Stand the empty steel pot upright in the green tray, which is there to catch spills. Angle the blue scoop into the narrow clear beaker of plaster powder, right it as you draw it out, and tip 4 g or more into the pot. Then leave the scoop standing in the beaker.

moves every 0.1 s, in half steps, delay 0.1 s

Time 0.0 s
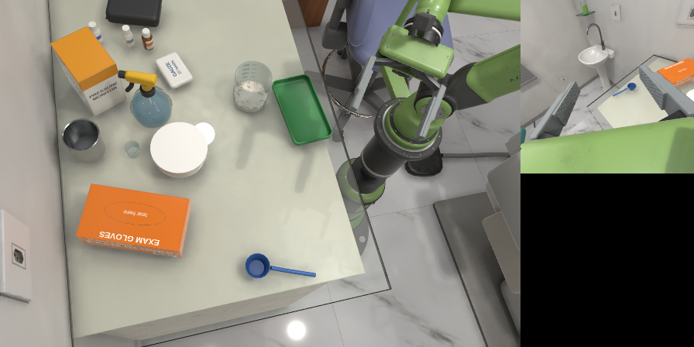C567 R567651334463528411407497537104

hold
R487500499499500501500
R467502496496502501500
R439502494492502503500
R414502491489504503500
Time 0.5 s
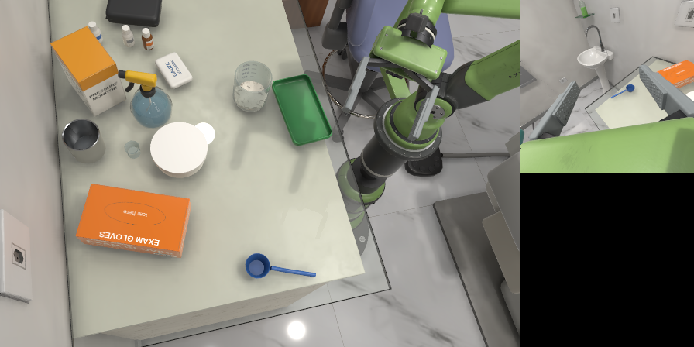C567 R563651333462526411408497538104

R394502492487506504500
R385504492489508506500
R380506492490514507500
R375510494492518509500
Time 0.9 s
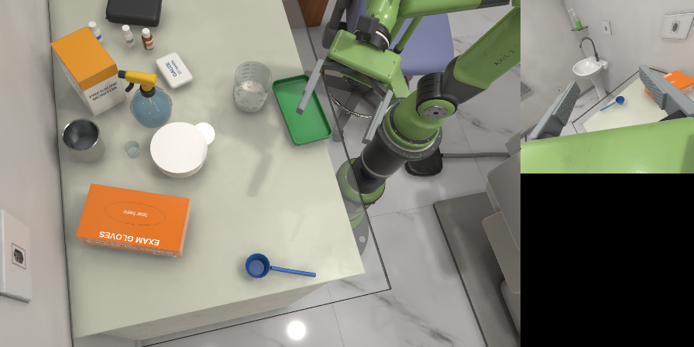C567 R542651332458517411409497542104

R375514496497522509500
R376516499500526508500
R377518501503528506500
R377522503504528504500
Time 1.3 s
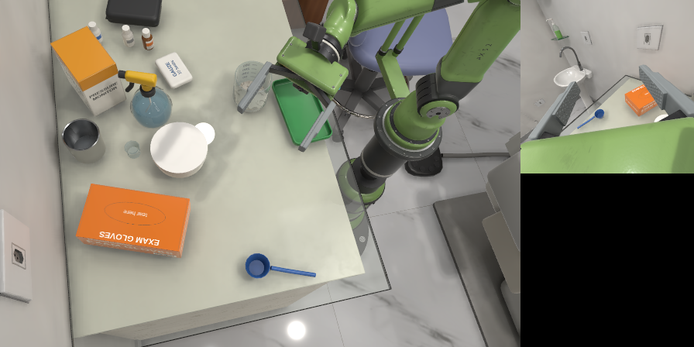C567 R518654331445513418416493555104

R377526506506530500500
R378528508507532498500
R380530509508532494500
R380536512508532491500
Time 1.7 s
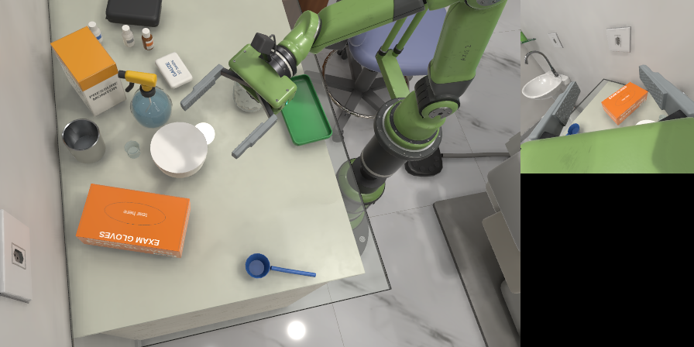C567 R494660332430517431429491570104

R383540515505534489500
R384546516505536486500
R390548519505536483500
R399550521504536482500
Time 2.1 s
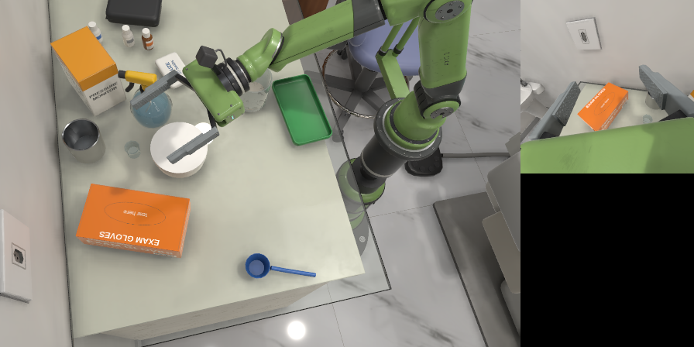C567 R470668334418526448445493583104

R407554524503538480500
R417556525503538480500
R438544524501532484500
R461530518498522490500
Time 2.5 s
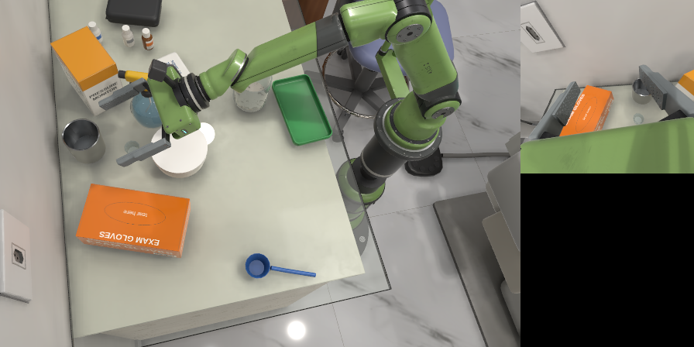C567 R453679338413539470466497594104

R473518513498514493500
R480514512500512494500
R482516510500510494500
R485520507500510494500
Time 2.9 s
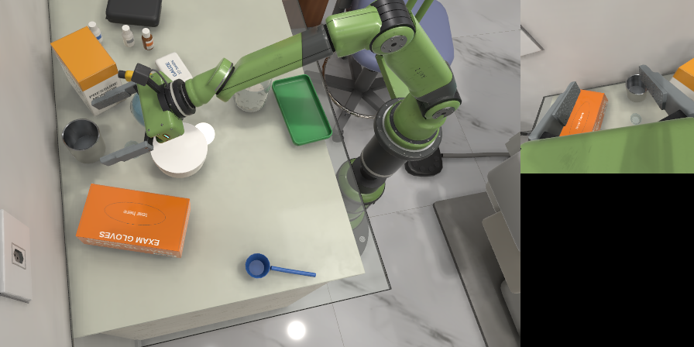C567 R448684341412543479476499597104

R480520509500512494500
R471530519498524493500
R462548527498534490495
R465560533500538489500
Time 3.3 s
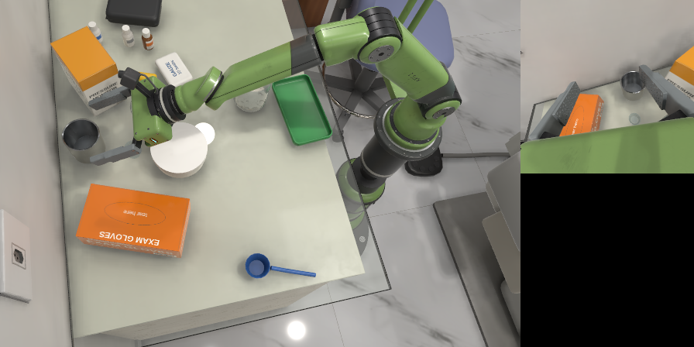C567 R443689344413548489488501599104

R472562534500538489500
R479562536500536489500
R486556531501534490500
R493542524501526493500
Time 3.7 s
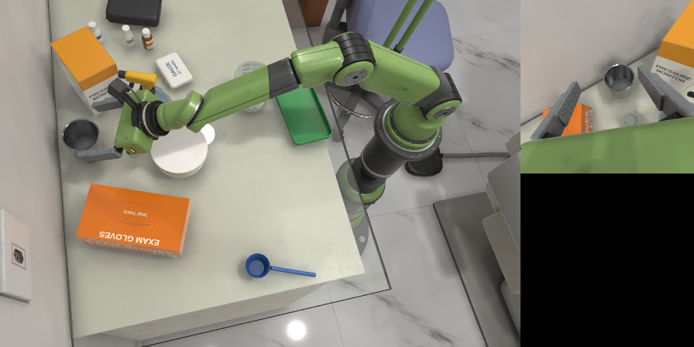C567 R438702351417554511514501599099

R499528516500516494500
R500516508500508497500
R499508504500504497500
hold
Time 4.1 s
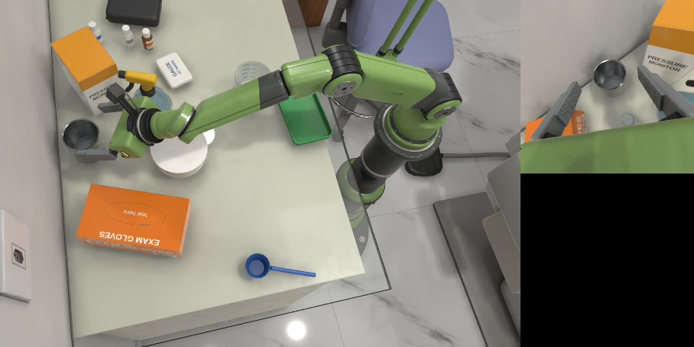C567 R438707353420557520524500597099

hold
hold
R492512503
R482526505
R472542509
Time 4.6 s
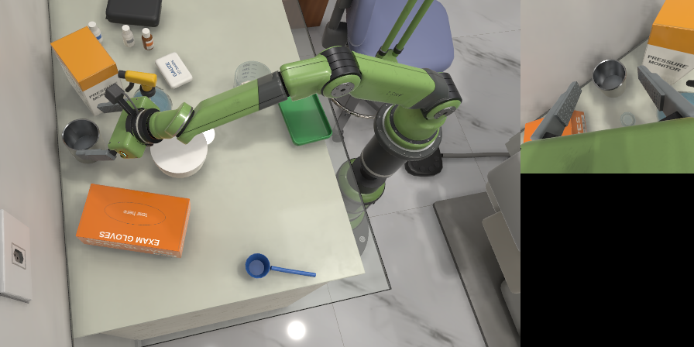C567 R437708354421558520525500597099

R465548510
R463550512
R468544508
R473536505
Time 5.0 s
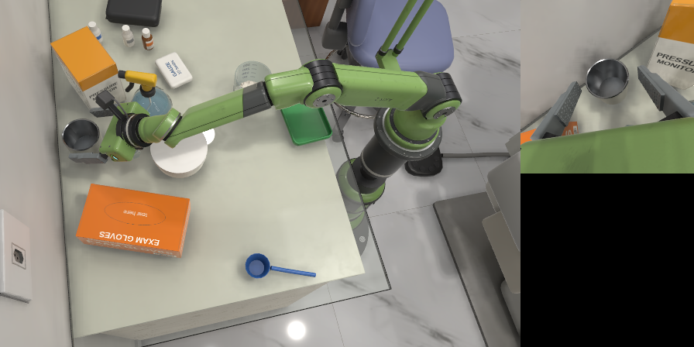C567 R431717356421558520525500597099

R479530505
R483524506
R486520506
R492512503
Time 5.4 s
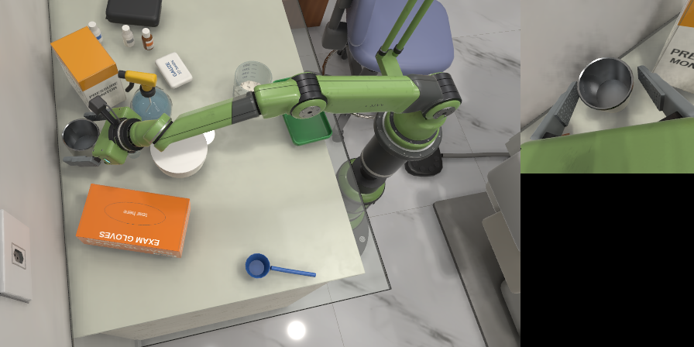C567 R426723357421558520525500597099

hold
hold
R499500499500500500460
R499500499500500500460
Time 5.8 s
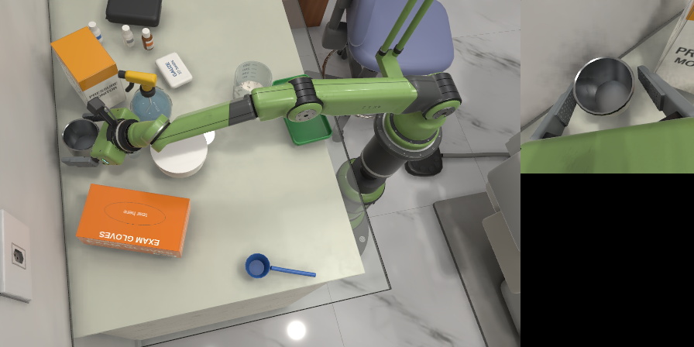C567 R425725357421558520525500597099

R499502499500500500460
R500500500500500500460
R500500500500500500460
R500500500500500500490
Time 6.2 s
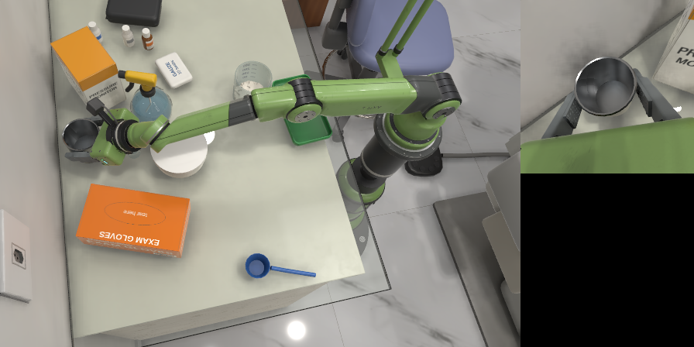C567 R425725357421558520525500597074

R500500500500500500490
R500500500500500500490
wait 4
R506482500
R511462497
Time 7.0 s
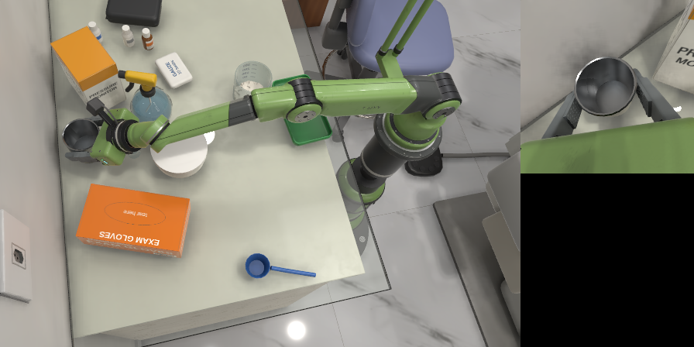C567 R425725357421558520525500597074

R515438496
R520432494
R521426495
R523426494
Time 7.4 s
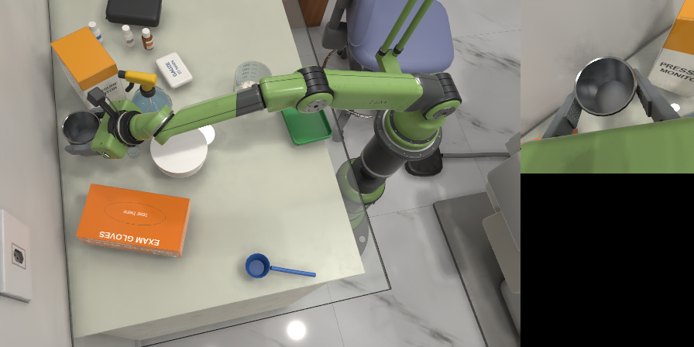C567 R428713356421558520525500597074

R527428493500498500500
R534434491500494500500
R554442488500486500500
R576454485500476500500
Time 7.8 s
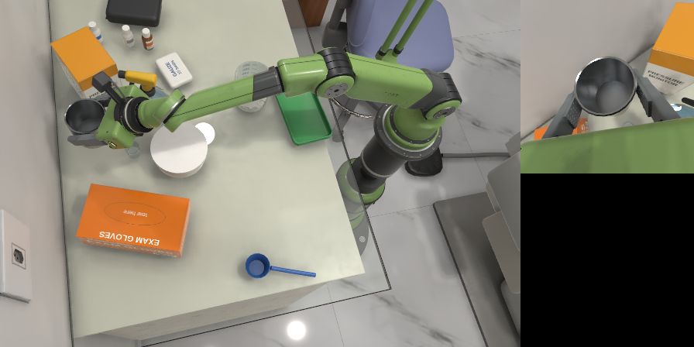C567 R434699355420557518522500598074

R596466481500468500500
R607476481500462500500
R613486481500460500500
R617492483500460497500
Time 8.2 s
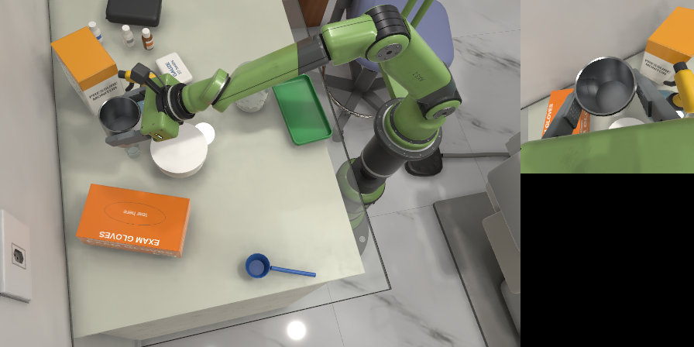C567 R450693351418557503503500600074

R616498487500460497500
R614500491500458500500
R612506497500460500500
R613510501500460497500
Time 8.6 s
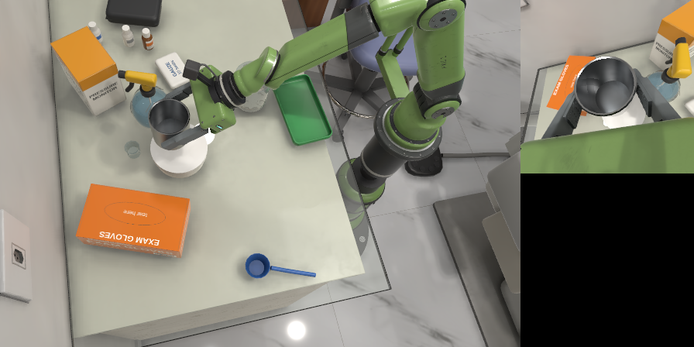C567 R476691348421557477472500596074

R612512508500458497500
R611516515501458499500
R608520521500460500500
R608522527500460500500
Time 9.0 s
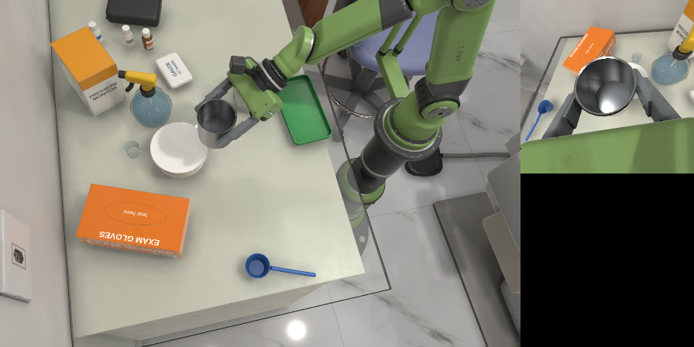C567 R498694350431557457447500585074

R605526532499460499500
R604530539500458500500
R604536545500458500500
R601538551501460499500
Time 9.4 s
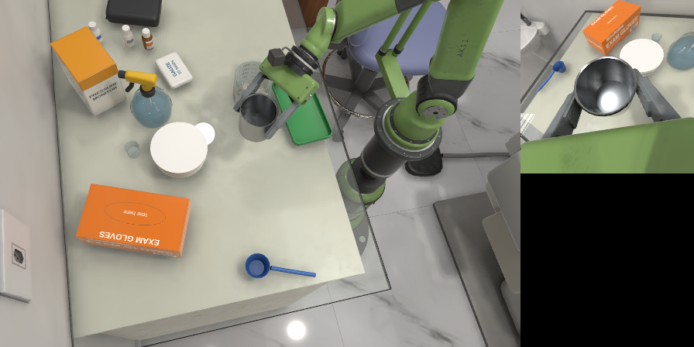C567 R519699357445557439426500567074

R598542554501460499500
R598544556500460500500
R593546557499464499500
R583546552500466500500
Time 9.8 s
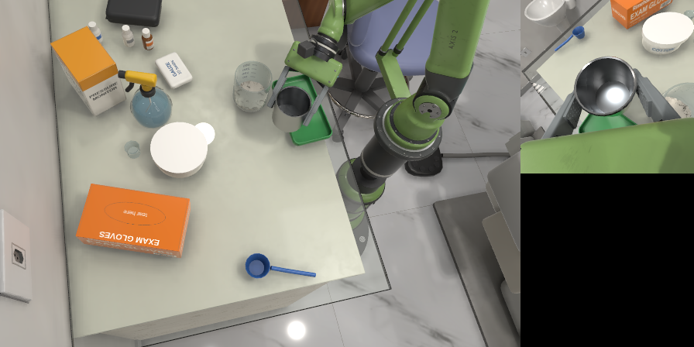C567 R539707367463557427411500545074

R564538543501472499500
R544528532501480499500
R523516519
hold
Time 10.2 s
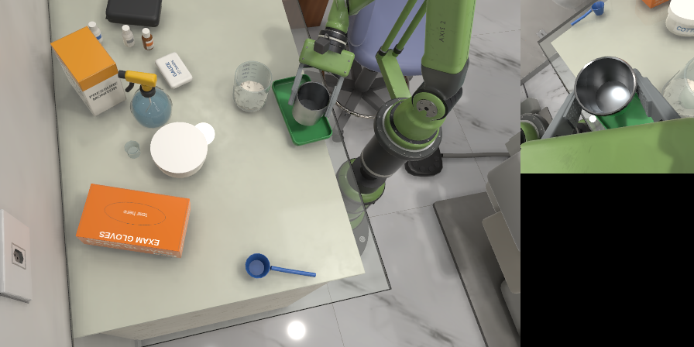C567 R551713374476557422404500530074

hold
hold
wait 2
R500514500
R500528500
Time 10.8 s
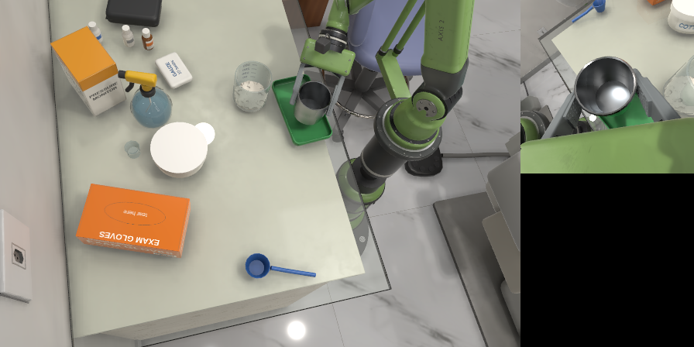C567 R552714375476558422404500529074

R500536500
R500534500
R500526500
R500520500
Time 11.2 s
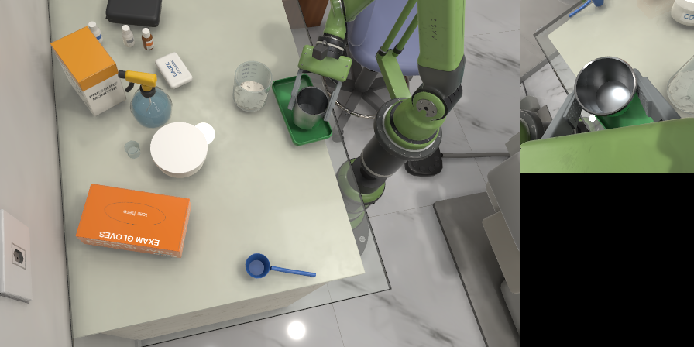C567 R552719374476557422404500529074

R500516500
R500512500500500500525
R500506500
hold
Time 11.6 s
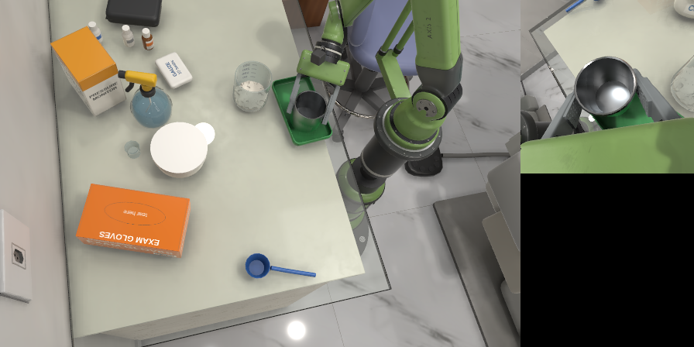C567 R552723374476557422404500529074

hold
hold
hold
hold
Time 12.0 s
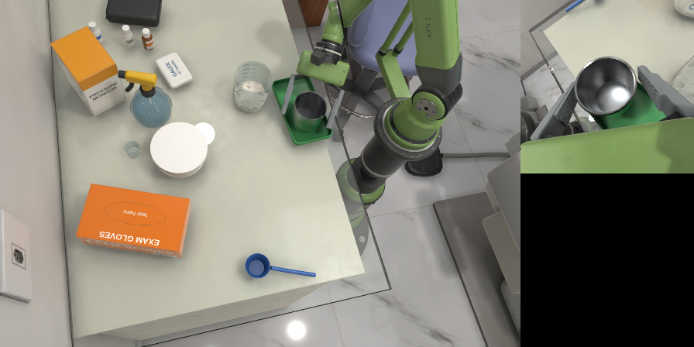C567 R552724374476557422404500529099

R500502500
hold
hold
hold
R503480511
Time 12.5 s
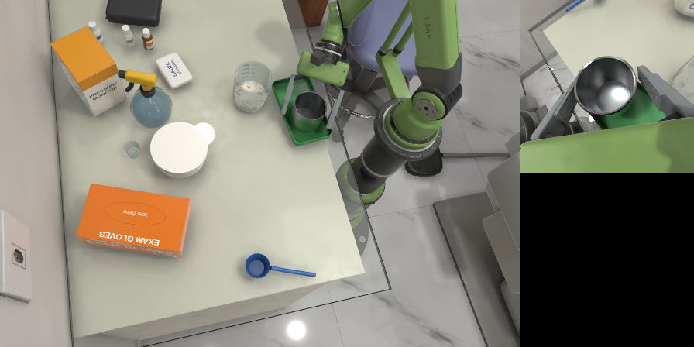C567 R552724374476557422404500529099

R507460521
R509440531501498501500
R510432530503496500500
R510442507510488498500
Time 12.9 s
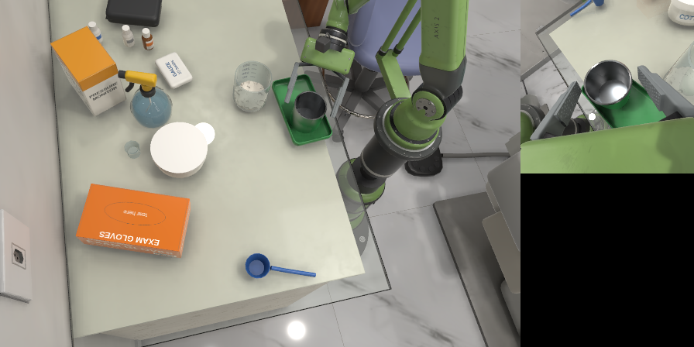C567 R553715379477558422404500528099

R511460477517478497500
R508478452523470497500
R506490442525468497500
R505498438527466498500
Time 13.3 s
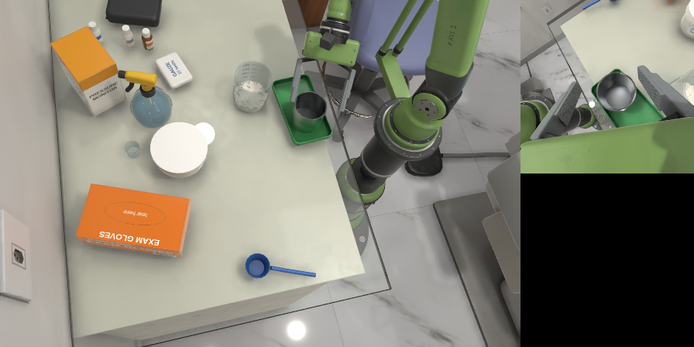C567 R555708374490568427401499513099

R503500439525468500500
R503500439524468501500
R502500441525468502500
R502502441526466505500
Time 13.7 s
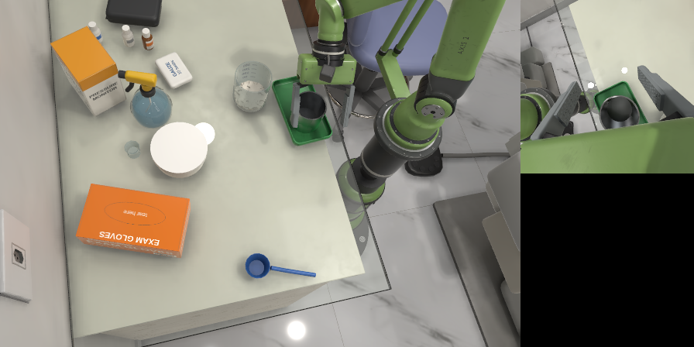C567 R556708362505580440400499490099

R499502441524466507500
R499502441524468507500
R498502442523468508500
R498504442524468510500
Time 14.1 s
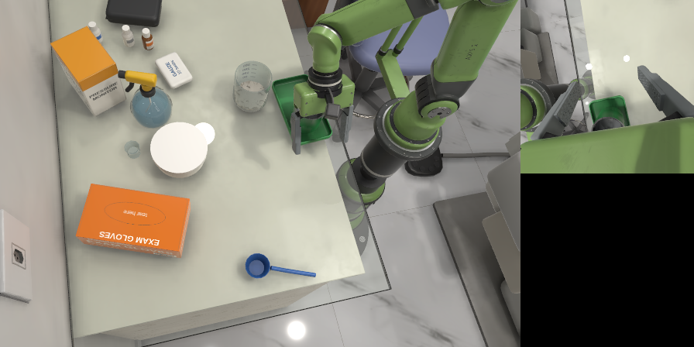C567 R556709350514590458405499468099

R496506441523468511500
R496506441521468512500
R495506442520468514500
R493508441521468515500
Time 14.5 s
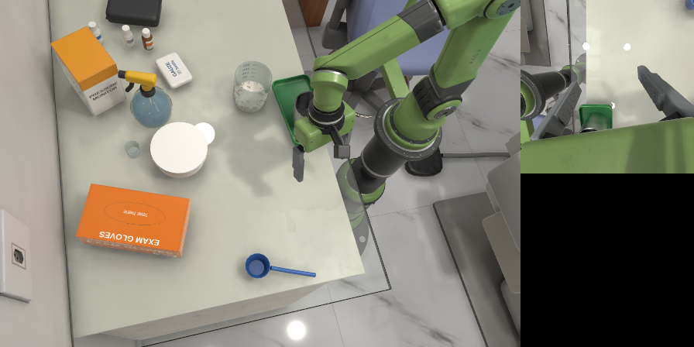C567 R555710338514596476415499447099

R492508439520468517500
R491508441519468518500
R491508441517468520500
R491510438517466520500
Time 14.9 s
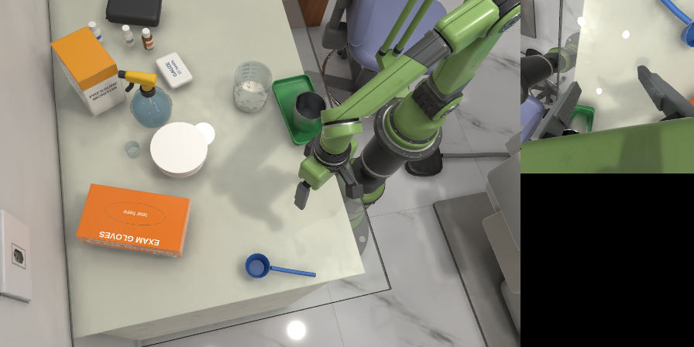C567 R553711326506600493429499429099

R489512437516466521500
R488512438513468521500
R488512438512468522500
R488512435512468522500
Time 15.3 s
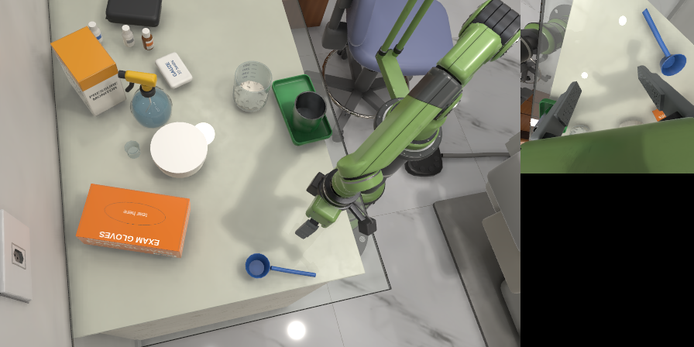C567 R551713315494600503445499416099

R489514434510468524461
R489514434509468525500
R488514432509466525500
R488514435507468524500
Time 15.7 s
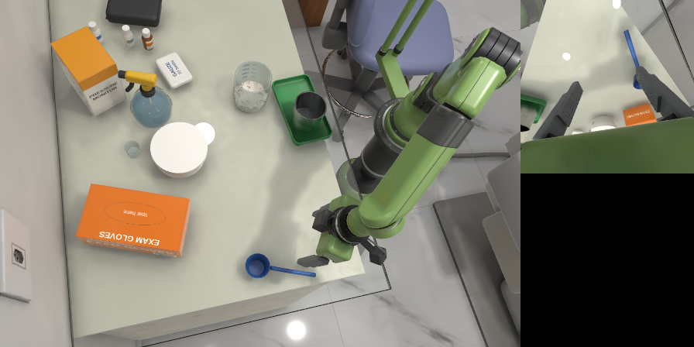C567 R548716301474596508468499405087

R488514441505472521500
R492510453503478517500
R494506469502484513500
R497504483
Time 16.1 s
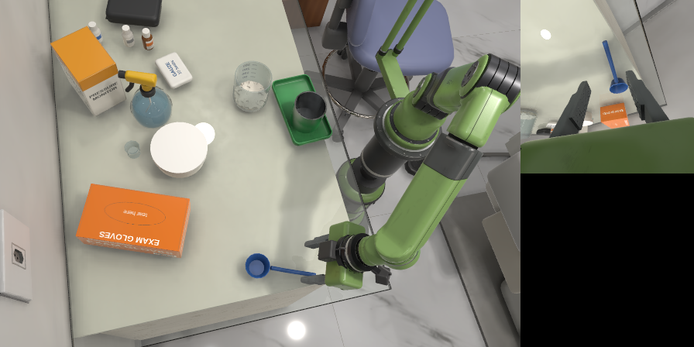C567 R546719290460592506486500401060

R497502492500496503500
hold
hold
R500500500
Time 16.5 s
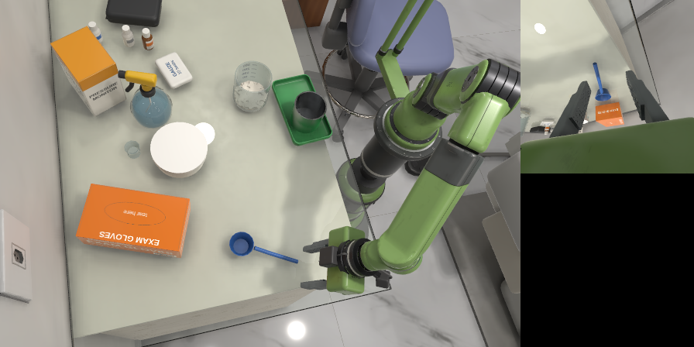C567 R546719288458591505489500401060

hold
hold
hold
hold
